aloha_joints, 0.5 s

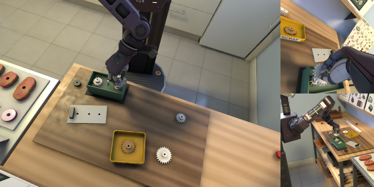R joints 124 14 -133 116 -101 73 -41, 476 -72 133, 0 1 -100, 75 -66 0, 8, tips 14 27 105, 20 45 104, 5 49 106, -8 33 49, -18 34 44. Torso joints 612. Base. Camera 818 -13 665, -48 4 -88, -8 99 9
[2.158, 0.236, -2.326, 2.017, -1.754, 1.269, -0.723, 0.10, 0.014, 0.027, 0.105, 0.020, 0.045, 0.104, 0.005, 0.049, 0.106, -0.008, 0.033, 0.049, -0.018, 0.034, 0.044, 0.612, 0.000, 0.000, 0.000]

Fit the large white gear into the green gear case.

[2.189, 0.316, -2.417, 2.115, -1.787, 1.261, -0.641, 0.00, 0.013, 0.041, 0.100, 0.020, 0.043, 0.103, 0.004, 0.040, 0.101, -0.008, 0.034, 0.048, -0.018, 0.035, 0.043, 0.611, 0.000, 0.000, 0.000]
